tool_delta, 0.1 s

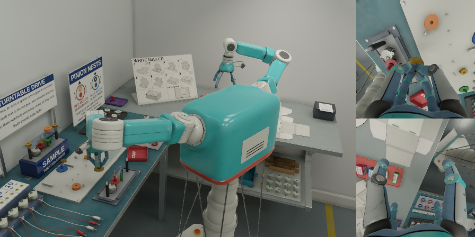R 292 681 1756, -1 100 0, -71 -1 -70, 126, tips 0 -73 123, 72 0 123, 0 72 123, -72 0 123. L -295 830 1149, 0 100 0, -100 0 -10, 3, tips 0 8 123, 8 0 122, 0 -9 123, -9 0 123. Base. Camera 925, 2 46 89, 100 -5 0

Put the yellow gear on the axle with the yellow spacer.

R500500500 L502468489500500529497t500489493i485500490m500517489r517500490 B500500500
